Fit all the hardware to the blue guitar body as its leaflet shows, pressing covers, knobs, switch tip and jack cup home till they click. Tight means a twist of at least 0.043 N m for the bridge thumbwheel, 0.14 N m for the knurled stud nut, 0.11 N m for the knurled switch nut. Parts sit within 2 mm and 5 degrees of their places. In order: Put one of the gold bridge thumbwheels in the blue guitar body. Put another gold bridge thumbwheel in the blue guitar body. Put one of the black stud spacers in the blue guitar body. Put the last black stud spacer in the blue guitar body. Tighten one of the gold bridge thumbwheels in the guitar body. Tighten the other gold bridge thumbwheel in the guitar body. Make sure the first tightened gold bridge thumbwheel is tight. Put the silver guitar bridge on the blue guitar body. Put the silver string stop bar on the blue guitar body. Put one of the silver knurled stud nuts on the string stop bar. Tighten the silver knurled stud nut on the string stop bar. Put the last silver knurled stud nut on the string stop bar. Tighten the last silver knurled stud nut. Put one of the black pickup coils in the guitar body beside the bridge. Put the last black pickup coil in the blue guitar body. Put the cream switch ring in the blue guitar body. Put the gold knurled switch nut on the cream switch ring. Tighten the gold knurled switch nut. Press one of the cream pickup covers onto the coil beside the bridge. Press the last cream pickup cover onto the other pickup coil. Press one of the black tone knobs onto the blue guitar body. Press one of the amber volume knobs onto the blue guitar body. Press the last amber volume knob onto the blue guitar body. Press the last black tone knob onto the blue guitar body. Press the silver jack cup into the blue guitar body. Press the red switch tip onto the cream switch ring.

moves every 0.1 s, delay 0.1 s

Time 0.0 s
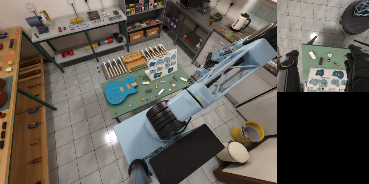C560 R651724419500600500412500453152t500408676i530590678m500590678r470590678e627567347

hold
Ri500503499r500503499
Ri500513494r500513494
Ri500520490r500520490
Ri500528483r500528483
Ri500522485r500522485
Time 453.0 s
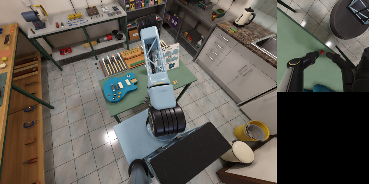C560 R538770393499600498452497412020t500477676i530625657m500520678r470622659e514588407

R500505500
R500503500
R500502500
hold
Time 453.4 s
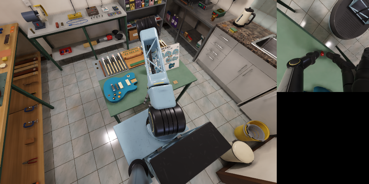C560 R538772393499600498452497412020t500477676i530625657m500520678r470622659e514590407

hold
Rt500501500r500502498
Rt500504500m500497500
Rt500505500m500496500
Rt500505500m500496500
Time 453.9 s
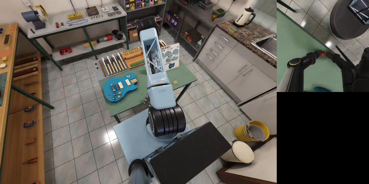C560 R538772393499600498452497412016t500479676i530625657m500519678r470622660e513590407

Rt500505500m500496500
Rt500505500m500496500
Rt500505500m500496500
Rt500502499m500497499
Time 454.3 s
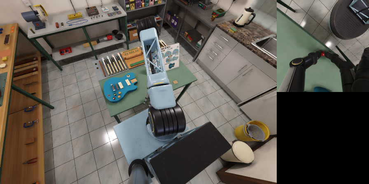C560 R538772393499600498452497412009t500484676i530625657m500516678r470621660e513590407

Rt500506497i500497502m500490496r500500499
Rt500509496i500493506m500484493r500496503
Rt500511495i500492506m500483492r500493505
Ri500492506m500483493r500494505
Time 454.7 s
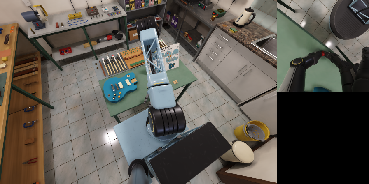C560 R538772393499600498452497412006t500485676i530619662m500514677r470614666e513590407

Ri500492506r500496503
Ri500492505r500498501
Ri500492505
Ri500492505r500498501
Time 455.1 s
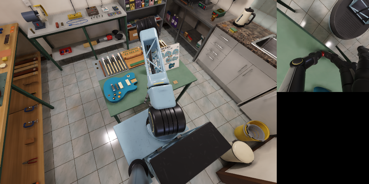C560 R538772393499600498452497412005t500485675i530609669m500514677r470608670e514590407

R500497500i500492505r500496503
R500491499i500492505r500494503
R497480501i500492504r500496502
R493468506i500494503r500500499
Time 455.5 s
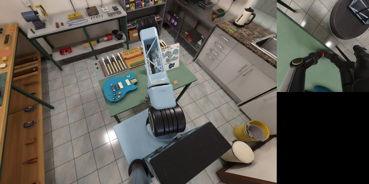C560 R537768393499600498452497412005t500485675i530600674m500514677r470603673e514586406

R483464518i500496502r500497501
R469467531499501500500i500497501r500495502
R458474542r500493503
R454479548r500494503
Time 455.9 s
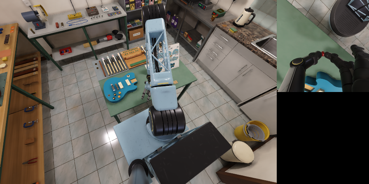C560 R526755404499600497451497413005t500485675i530595676m500514677r470599674e524570401

R452484549499501501500
R451488549e529505502
R450491549e512512505
R449494549500501501500e502516507
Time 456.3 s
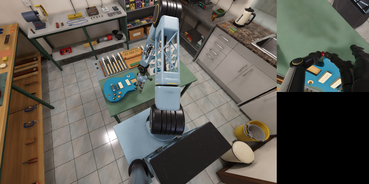C560 R506749424499600496451496413005t500485675i530595676m500514677r470595676e535571402

R450496550
R451498549500502501500
R450500549
R450503548
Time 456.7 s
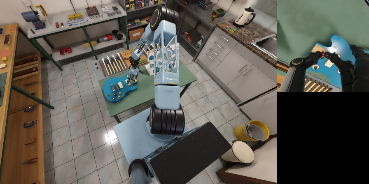C560 R486748444498600495449495414005t500485675i530595676m500514677r470595676e533581406

R456507543501501500500
R464510536
R475513525
R487514513501500501500
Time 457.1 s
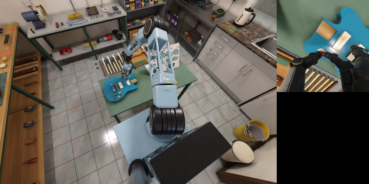C560 R471752459498600495448495415005t500485675i530595676m500514677r470595676e525594409

R496511504
hold
hold
hold
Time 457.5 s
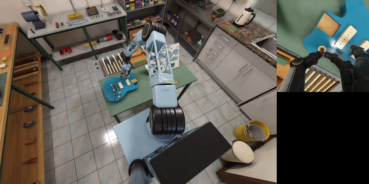C560 R469755460497600496448495415005t500485675i530595676m500514677r470595676e524597410

R501501501499500501500
R501503502
R501503502499500501500
R500502500
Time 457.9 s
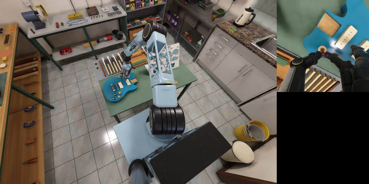C560 R469755461496600494448493415005t500485675i530595676m500514677r470595676e525599410

R500502500
R500502500
R500503500
R500503500
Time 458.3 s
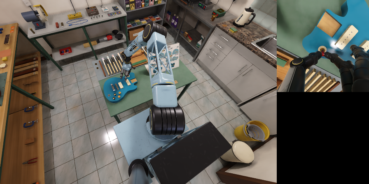C560 R470756461496600494448493415005t500485675i530595676m500514677r470595676e525600410

R500504500
R500504500
hold
hold
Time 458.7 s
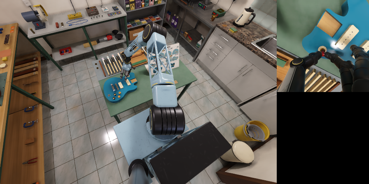C560 R469757461496600494448493415005t500485675i530595676m500514677r470595676e525600411

R501503499t500512496i500501500m500479491
Rt500518492m500470484r500501499
R501504499t500519491m500469483
R501505499i500499500r500499500
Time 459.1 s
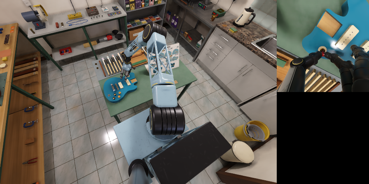C560 R470757461496600494448493415004t500486675i530596676m500513677r470595676e525600411

R501506499m500469484r500499500
R501506499
R500507499
R500507499
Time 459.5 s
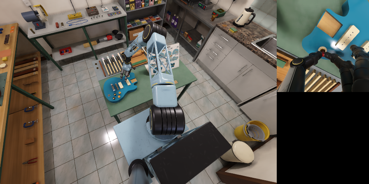C560 R470758461496600495448493415004t500486675i530595676m500514677r470594676e525601411

hold
hold
R501502499
R501501499
